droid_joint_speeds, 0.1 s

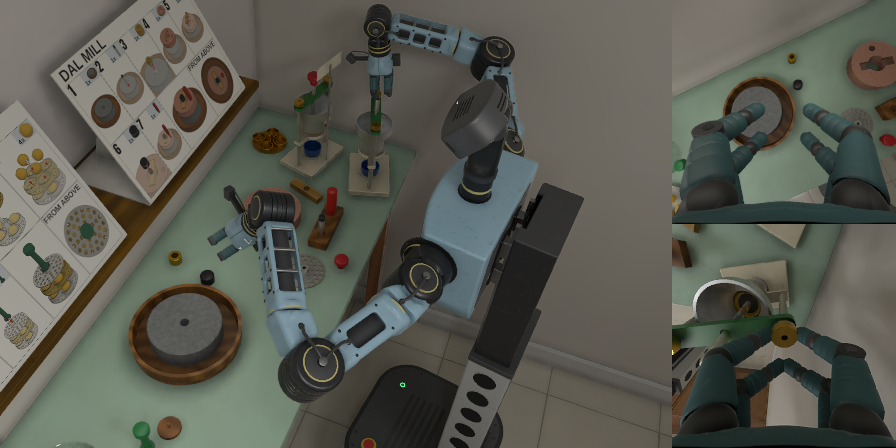R joints 124 66 -113 88 -78 107 -91, 453 -413 260, -13 -8 -99, 36 -93 2, 20, tips 19 -17 129, 19 18 131, -19 5 125, -19 -5 125. L joints 112 81 -88 128 -94 81 -59, 466 282 300, 55 -7 -83, -27 -96 -10, 39, tips 18 27 131, 19 -28 131, -19 -27 131, -19 27 131. Torso joints 731. Base. Camera -150 1011 1386, 31 -61 -73, -87 -49 4

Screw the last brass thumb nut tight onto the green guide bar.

[-0.05, 0.02, 0.04, -0.12, 0.28, -0.10, 2.05, 0.96, 0.000, 0.000, 0.000, 0.000, 0.000, 0.000, 0.000, 0.000, 0.000, 0.000, 0.000, 0.000, 0.00, 0.00, 0.00, 0.00, 0.00, 0.00, 0.00, 0.65, 0.000, 0.000, 0.000, 0.000, 0.000, 0.000, 0.000, 0.000, 0.000, 0.000, 0.000, 0.000, 0.001, 0.000, 0.000, 0.00]
